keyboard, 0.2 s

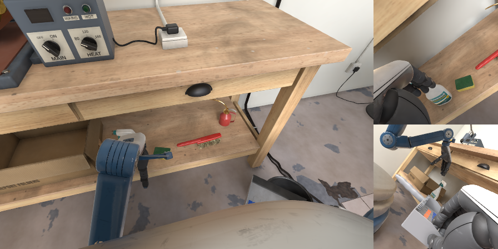R 475 796 159, -52 83 21, -77 -56 29, 0, tips 22 63 173, 29 82 177, 5 80 176, -18 79 173, -39 83 155. L -167 609 347, 0 100 0, 24 0 -97, 136, tips 21 15 175, 30 -148 177, 6 -149 178, -18 -150 173, -40 -147 146. Head -14 48. Camera 921, 0 75 67, 100 0 0

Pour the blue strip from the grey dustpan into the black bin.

R> d20 f1 s22
